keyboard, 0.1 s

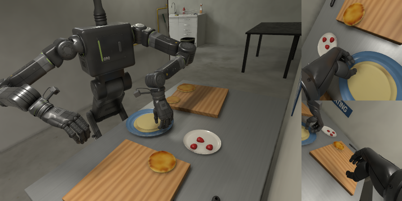R -282 405 521, 28 96 -7, 92 -29 -25, 32, tips 15 23 124, 21 71 125, 4 71 125, -13 70 122, -28 73 109. L -6 534 749, -19 93 32, -49 -37 79, 18, tips 15 -31 124, 21 -63 125, 4 -63 125, -12 -62 121, -28 -64 109. Base. Camera 579, -4 47 88, 100 8 0

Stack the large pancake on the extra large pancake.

L> d5 r18 s7 z13 thumb 0 3 0 index 0 -3 0 middle 0 -2 1 ring 0 -2 0 little 0 -3 0
